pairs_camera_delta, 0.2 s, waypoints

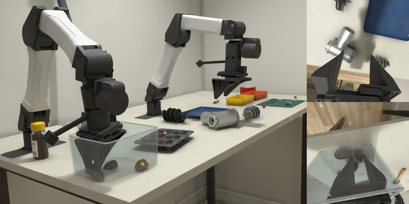R -149 157 853, 9 93 36, -82 -13 56, 30. L 256 -28 1331, 0 98 19, 62 -14 77, 75. Camera 301, -5 -99 -16

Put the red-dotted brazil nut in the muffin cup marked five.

R: position x=+0 y=+2 z=+0 rotation rx=+0.0 ry=-0.1 rz=+0.4 | L: position x=+0 y=+0 z=+0
